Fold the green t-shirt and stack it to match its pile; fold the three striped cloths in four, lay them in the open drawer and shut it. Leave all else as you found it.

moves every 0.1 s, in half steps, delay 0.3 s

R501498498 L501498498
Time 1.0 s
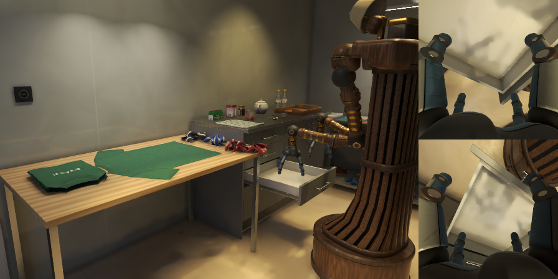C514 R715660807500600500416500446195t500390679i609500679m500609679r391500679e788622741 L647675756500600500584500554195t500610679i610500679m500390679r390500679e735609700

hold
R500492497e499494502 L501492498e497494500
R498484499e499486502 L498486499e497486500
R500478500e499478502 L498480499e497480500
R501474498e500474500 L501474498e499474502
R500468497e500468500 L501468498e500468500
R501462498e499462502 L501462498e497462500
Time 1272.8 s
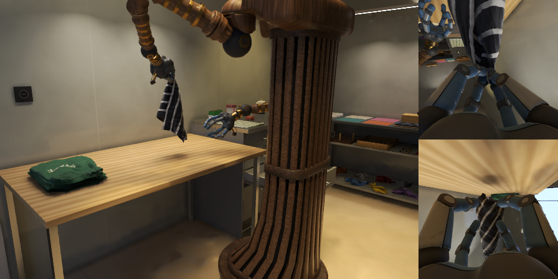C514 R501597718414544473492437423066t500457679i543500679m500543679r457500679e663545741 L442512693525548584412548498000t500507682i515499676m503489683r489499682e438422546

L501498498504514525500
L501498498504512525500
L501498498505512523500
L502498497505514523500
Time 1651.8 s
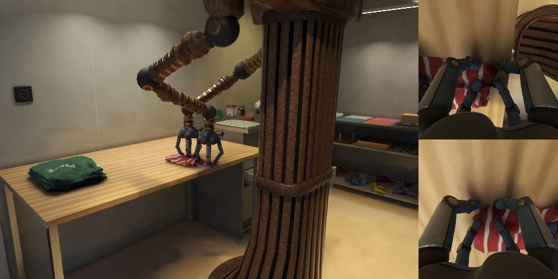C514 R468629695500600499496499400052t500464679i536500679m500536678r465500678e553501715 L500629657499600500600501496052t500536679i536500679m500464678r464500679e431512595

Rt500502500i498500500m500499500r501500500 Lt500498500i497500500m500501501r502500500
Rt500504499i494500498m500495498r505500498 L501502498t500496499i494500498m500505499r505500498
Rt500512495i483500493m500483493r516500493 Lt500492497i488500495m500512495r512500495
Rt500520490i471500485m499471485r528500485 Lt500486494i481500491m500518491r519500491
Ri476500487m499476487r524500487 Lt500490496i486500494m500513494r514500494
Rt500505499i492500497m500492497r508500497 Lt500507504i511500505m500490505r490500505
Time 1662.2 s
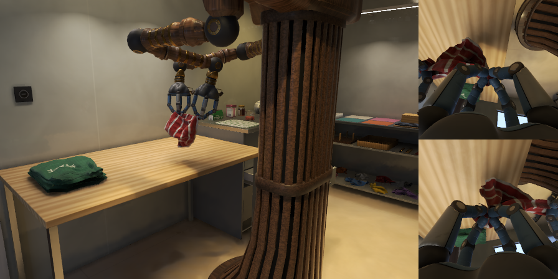C514 R456563680498596473501473404013t500482675i512501673m501515673r487500672e556472722 L489563648473596497596527501006t500514673i512501672m500488673r485501674e422469598

R505450496491502509500e521496508 L506450499491498509500
R503450500491500509500e521494508 L503450500491500509500
R500448500491500509500e520496507 L501448498491500509500
R500448497491502506500e519498504 L500450497491498509500e522444518
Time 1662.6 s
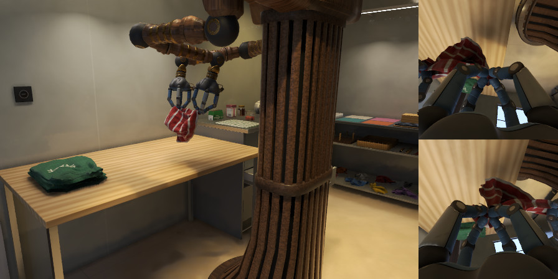C514 R456554680493595469502469405013t500482675i512501673m501515673r487500672e560471723 L489554648469595492595531500006t500514673i512501672m500488673r485501674e424463601

R502452497491502506500e516496502 L500452497494498508500e526426516
R502472497 L502470497497500505500e517456510
hold
hold
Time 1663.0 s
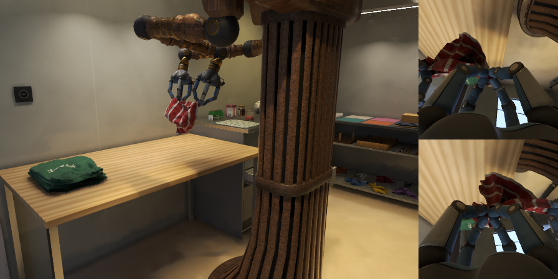C514 R456543680487592463503463407013t500482675i512501673m501515673r487500672e566468725 L489543648463592486593537499006t500514673i512501672m500488673r485501674e428454605

hold
hold
hold
hold
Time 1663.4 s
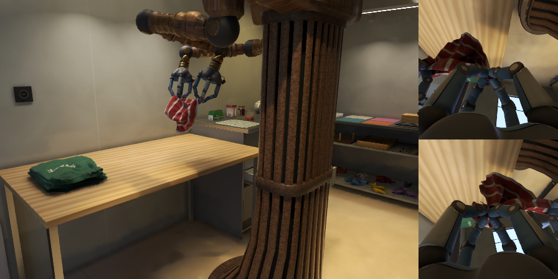C514 R456540680486591462504462408013t500482675i512501673m501515673r487500672e568467726 L489540648462591485592538498006t500514673i512501672m500488673r485501674e431448607

L501500496
R501498496
hold
hold
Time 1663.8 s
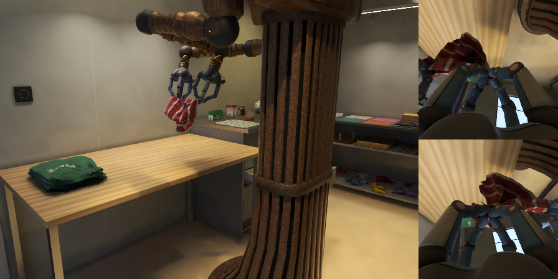C514 R456540680486591462504462408013t500482675i512501673m501515673r487500672e568467726 L489540648462591485592538498006t500514673i512501672m500488673r485501674e431448607

hold
R500580497e493554495 L500580497
R501650496e491590491 L501650496
R500622497499500502500e491572491 L500622497
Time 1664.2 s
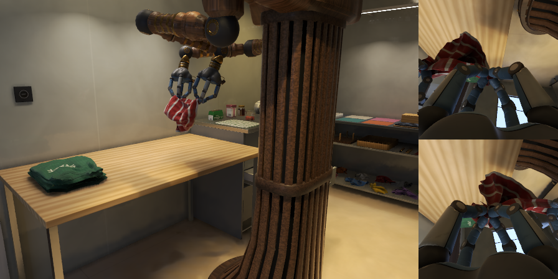C514 R456540680486591462504462408013t500482675i512501673m501515673r487500672e568467726 L489541648462591485592538498006t500514673i512501672m500488673r485501674e430448607

R500538500 L501538498
R503426495e502460504 L503426495e494456488
R504348491e502422504 L503350492e489408475
R504378491e496444502 L503380492
